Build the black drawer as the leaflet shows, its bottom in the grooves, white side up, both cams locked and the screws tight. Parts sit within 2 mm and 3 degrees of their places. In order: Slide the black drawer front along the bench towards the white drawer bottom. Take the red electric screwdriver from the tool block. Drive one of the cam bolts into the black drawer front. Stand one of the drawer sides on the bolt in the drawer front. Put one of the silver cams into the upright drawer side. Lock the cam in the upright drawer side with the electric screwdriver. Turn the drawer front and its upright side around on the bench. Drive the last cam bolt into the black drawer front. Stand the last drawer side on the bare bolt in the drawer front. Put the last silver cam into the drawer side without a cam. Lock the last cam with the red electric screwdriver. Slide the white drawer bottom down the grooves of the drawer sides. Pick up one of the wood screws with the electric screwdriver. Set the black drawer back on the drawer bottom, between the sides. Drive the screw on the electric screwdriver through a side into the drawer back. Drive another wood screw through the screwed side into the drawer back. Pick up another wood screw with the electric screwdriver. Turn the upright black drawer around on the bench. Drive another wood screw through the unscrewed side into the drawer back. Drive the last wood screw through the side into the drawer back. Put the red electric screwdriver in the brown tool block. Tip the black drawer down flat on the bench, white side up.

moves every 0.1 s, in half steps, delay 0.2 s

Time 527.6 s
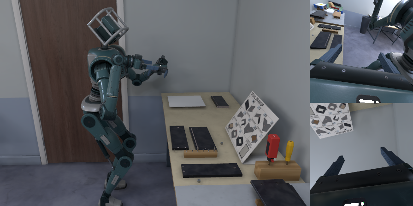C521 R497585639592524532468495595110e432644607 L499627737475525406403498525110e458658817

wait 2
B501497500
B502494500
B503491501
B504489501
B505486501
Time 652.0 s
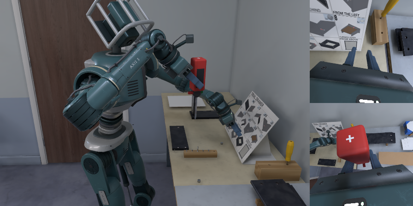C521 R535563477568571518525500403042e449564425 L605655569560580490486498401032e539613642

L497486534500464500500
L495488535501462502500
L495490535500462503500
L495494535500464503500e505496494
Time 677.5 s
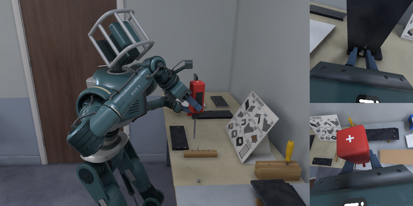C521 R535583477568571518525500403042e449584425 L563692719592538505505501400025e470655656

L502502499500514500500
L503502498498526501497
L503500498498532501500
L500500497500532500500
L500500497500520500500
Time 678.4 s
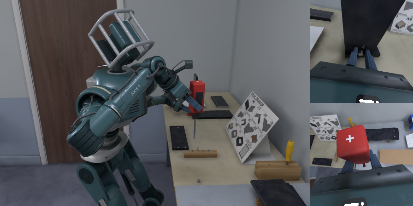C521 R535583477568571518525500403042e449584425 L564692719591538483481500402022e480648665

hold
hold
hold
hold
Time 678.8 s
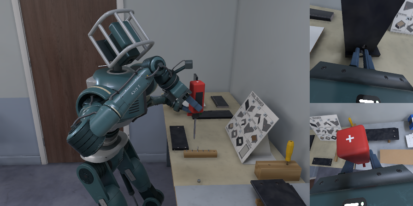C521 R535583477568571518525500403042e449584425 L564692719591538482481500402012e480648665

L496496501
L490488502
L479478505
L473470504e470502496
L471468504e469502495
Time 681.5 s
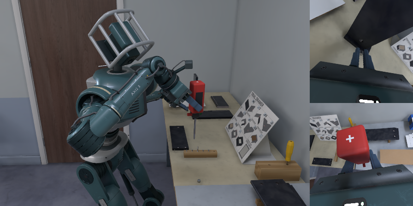C521 R535583477568571518525500403042e449584425 L554685713580560506539457418012e453645661

L497504485475472513500
L497504485475472513500
L497502485476474515500
L497502485476474515500
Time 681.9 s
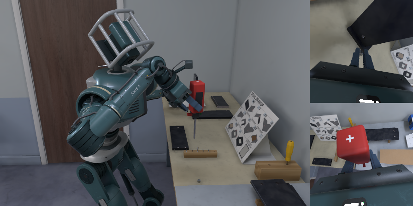C521 R535583477568571518525500403042e449584425 L553686710572569510558449436012e452642663

L494504485475472513500
L494504485475472513500
L496504483475474513500
L497502482476474515500
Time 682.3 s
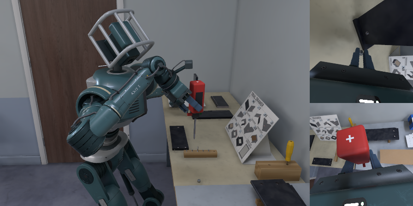C521 R535583477568571518525500403042e449584425 L552687707562578510574446459012e453641664

L496504483476474515500
L496504483478474513500
L495502482475472513500
L495502482475472513500
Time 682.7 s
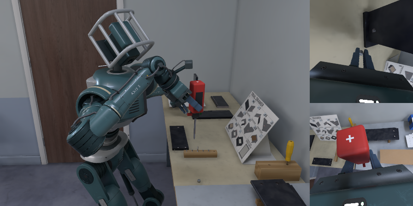C521 R535583477568571518525500403042e449584425 L551687703552585507585450483012e456641666

L496502483476474512500
L497502482478474513500
L496502481476474515500
L495502482476474515500e521506502
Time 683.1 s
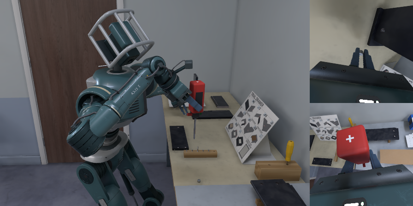C521 R535583477568571518525500403042e449584425 L550687699543590501590457509012e459641668

L495502482475474513500
L497500482475474513500
L496500481476474515500
L496500481476474515500
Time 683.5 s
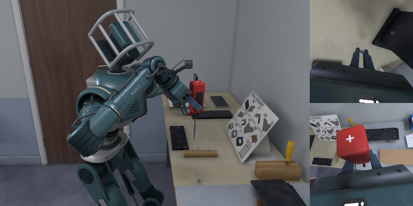C521 R535583477568571518525500403042e449584425 L550688695534594492590470533012e463642668

L496500481478474513500
L496502481478472513500
L496502481475472513500
L497506482476474512500
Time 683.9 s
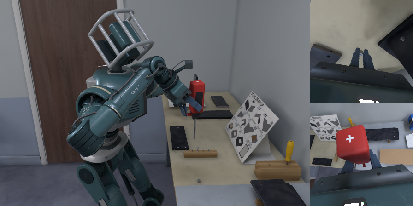C521 R535583477568571518525500403042e449584425 L549688691527595481583487554012e467642669

L498522487484482509500
L498536494490490507500
L499528498
L500512500500498500500
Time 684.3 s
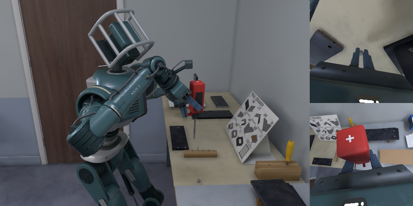C521 R535583477568571518525500403042e449584425 L548691688523593472574502567012e470644668

hold
hold
hold
L500514500
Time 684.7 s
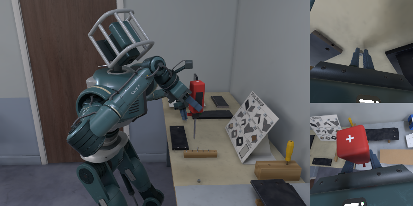C521 R535583477568571518525500403042e449584425 L548694688523593471573503569012e470644668

L500526500
L498526501
L498518501
hold
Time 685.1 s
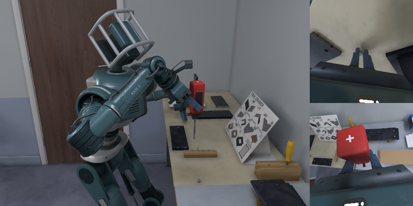C521 R535583477568571518525500403042e449584425 L548697688523593471573503569012e470645667

L500508500
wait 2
L500506500
L500504500
hold
R500498500
hold
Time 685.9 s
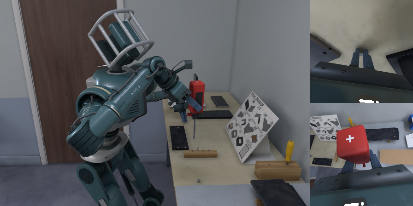C521 R535583477568571518525500403042e449584425 L548698688523593471573503568012e470645667

hold
L500504500498500501518
hold
hold
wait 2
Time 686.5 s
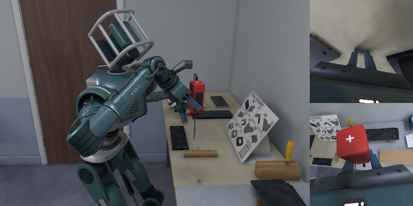C521 R535583477568571518525500403042e449584425 L548698688523593470573504568029e470645667

hold
L500470500502502499500
L499444498504506499500
L499450498510516498500
L500474500515526494500
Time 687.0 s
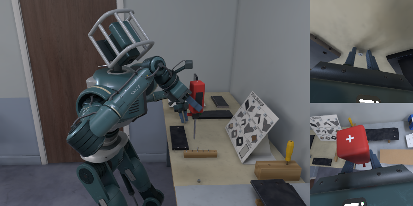C521 R535583477568571518525500403042e449584425 L548694688523593471574503568030e469643668

L500490500519532492500
L498496501520532493500
L498498501520532493500
L501498502520532493500
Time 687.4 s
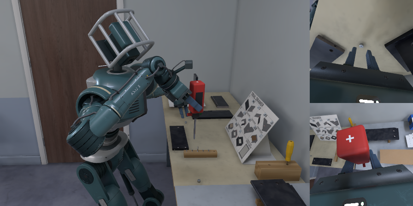C521 R535583477568571518525500403042e449584425 L548689688522595478585492552030e467641670

L501498502520530493500
L500498500520530493500
L500498500520532493500
L501496502520532493500
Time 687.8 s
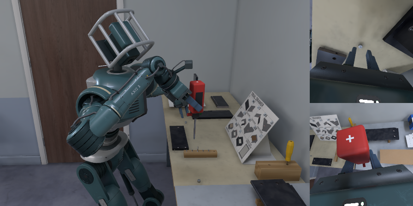C521 R535583477568571518525500403042e449584425 L548688688523597487594482530030e464639670

L501496502520530493500
L500496500520530493500
L500496500520532493500
L501496502520532493500
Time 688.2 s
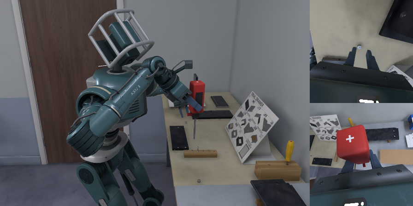C521 R535583477568571518525500403042e449584425 L548688688526597496597474504030e461637671

L503498500520532493500
L502496499520532493500
L502496499519530492500e483506490
L501496502519530492500e486522480
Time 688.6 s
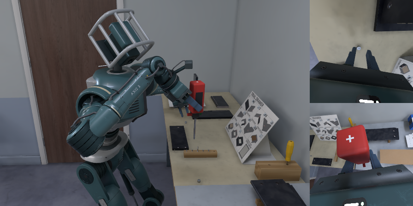C521 R535583477568571518525500403042e449584425 L549687688531595504593471477030e458635671

L501496502520530493500
L503494500520532493500
L502496499520532493500
L502496499520530493500e485510486
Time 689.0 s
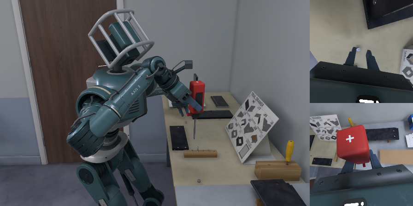C521 R535583477568571518525500403042e449584425 L549686688537592510583471453030e454637668

L502496499520530493500e487522478
L503494500520532493500
L503494500520532493500e482502488
L502494499520530493500e485514479
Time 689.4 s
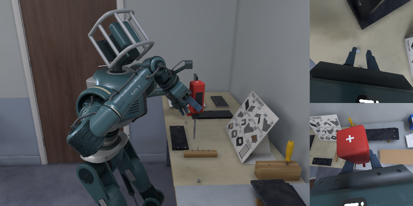C521 R535583477568571518525500403042e449584425 L550685688545588513569476431030e451639665

L503494498520530493500
L502496499520532493500e483502490
L502496499520532493500e486510483
L502496499519530492500e486512480
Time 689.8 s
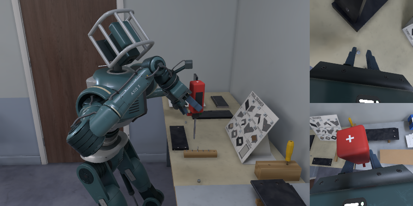C521 R535583477568571518525500403042e449584425 L550683688552584515549485414030e448640662

L503494498519530492500
L500502497520530493500e486504488
L500520500514522495500e495522476
L500536500508512497500e501526477
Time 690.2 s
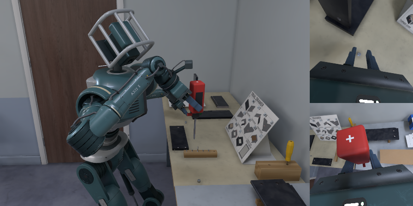C521 R535583477568571518525500403042e449584425 L551683688560579514528496404030e445641659

L500530500e502512489
L500514500500502500500e500504497
hold
hold
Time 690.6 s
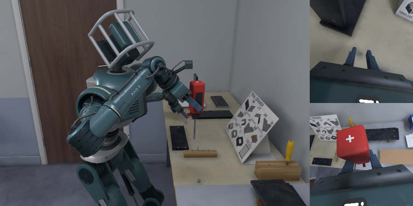C521 R535583477568571518525500403042e449584425 L551688687563577513520500402030e445645656

hold
L502514499
L503528498
L504534499
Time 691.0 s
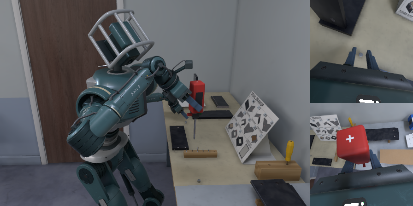C521 R535583477568571518525500403042e449584425 L551689687563577512519500402030e445645656

L504528499
L502522499
L500518500
L500514500
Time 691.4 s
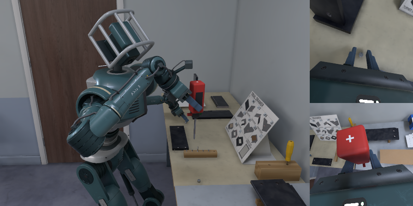C521 R535583477568571518525500403042e449584425 L552695687563577512519500402030e446647655

L500512500
L500508500
hold
hold
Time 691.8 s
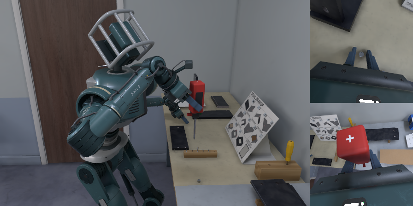C521 R535583477568571518525500403042e449584425 L552698687563577512519500402030e447648654

L498506501
L498510501
L498510501501500502500
hold
hold
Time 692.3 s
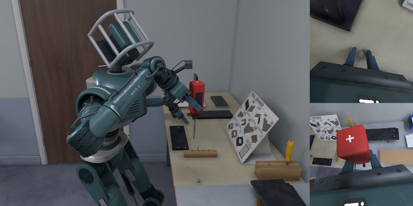C521 R534583477569571518525500403042e449584425 L552698687563576512519500402030e447648654

L500506500
L500500500
L500496500
L500492500
L500492500
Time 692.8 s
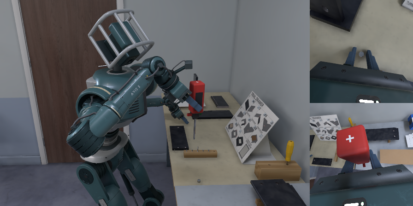C521 R535583477568571518525500403042e449584425 L552698687563577512519500402030e447648654

hold
hold
L501498502500500500470
hold
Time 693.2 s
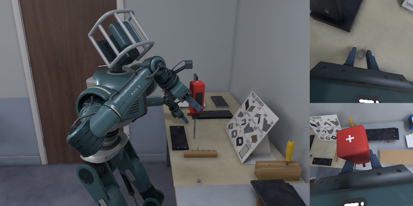C521 R535583477568571518525500403042e449584425 L552697687562577513519500402030e447648655

L500500500
hold
hold
hold
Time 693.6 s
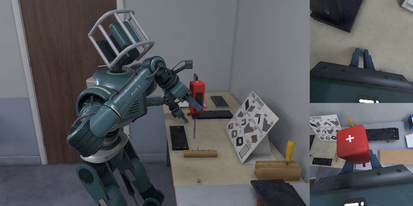C521 R535583477568571518525500403042e449584425 L552696687563577513519500402012e447648655

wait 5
L498502501
hold
hold
L500474500
L500448500497496500500
L502446506489486498500
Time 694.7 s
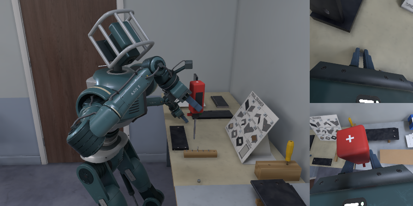C521 R535583477568571518525500403042e449584425 L552695687562577513519500402012e446647655

L499468513479478498500
L499486516475474496500
L497498517475472496500
L497502517475470496500
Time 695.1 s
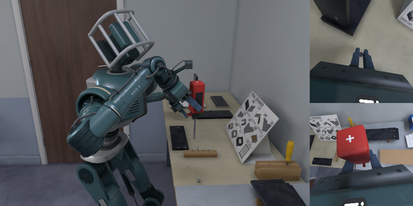C521 R535583477568571518525500403042e449584425 L552687689562578511532488406012e447647656

L497500517476472497500
L496500515476472497500
L497500517476472497500
L499498516475472496500
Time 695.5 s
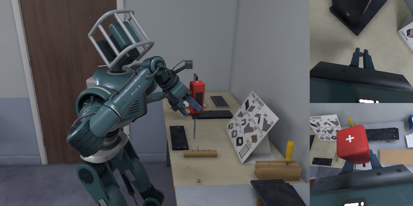C521 R535583477568571518525500403042e449584425 L551687692561578510551471419012e449650654

L498498514475472496500
L498500514475472496500
L498500514474472498500
L499498516474472498500
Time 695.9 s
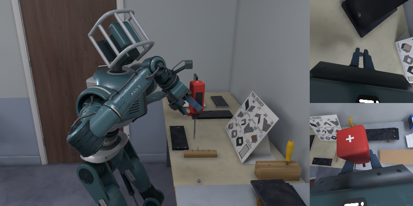C521 R535583477568571518525500403042e449584425 L550687695562578508565455438012e452652653

L499496516476474497500
L498496514475474496500
L498496514475472496500
L498498514476472497500
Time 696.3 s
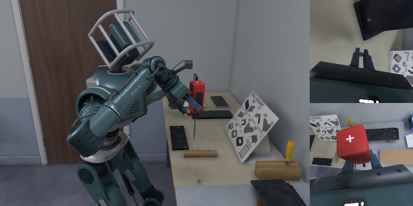C521 R535583477568571518525500403042e449584425 L550686698562578506574445462012e455654653

L498498514476472497500
L499496513475474496500
L499496513473472497500
L499496513473472497500
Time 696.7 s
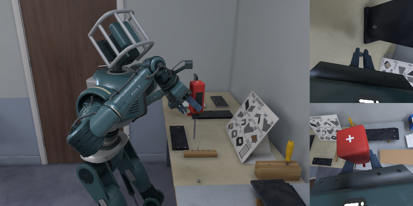C521 R535583477568571518525500403042e449584425 L550686701563578504578438488012e458655652

L498496514476474497500
L498494514476474497500
L499494513473472497500
L499494513473472497500
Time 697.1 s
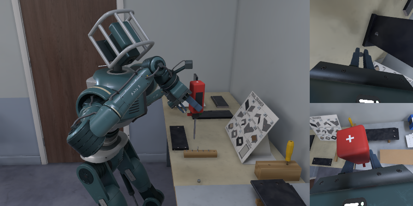C521 R535583477568571518525500403042e449584425 L550685704563577502576437516012e461656652

L499494513475474496500
L499492513473474497500
L499492513473474497500
L501492512473474497500
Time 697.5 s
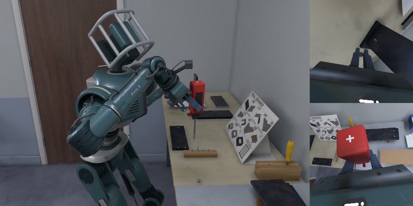C521 R535583477568571518525500403042e449584425 L549683707565576499569441543012e464657653

L499494513473474497500
L499492513473474497500
L499492513473474497500e519504499
L500492510473474497500e522504499
